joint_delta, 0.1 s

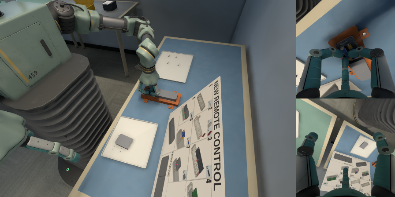R joints 101 54 -70 123 -123 141 109, 374 -254 293, 0 0 -100, 0 100 0, 142, tips 0 -82 147, 71 41 147, -71 41 147. L joints 59 50 -70 119 -149 117 118, 415 237 28, 0 0 -100, -5 100 0, 13, tips 0 15 130, 11 -8 131, -11 -8 131. Torso joints 328. Base. Camera 647 -253 598, -30 59 -75, 92 39 -6

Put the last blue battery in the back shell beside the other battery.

L496501501499500497500512t500506503i506497502m494498502 B500500500
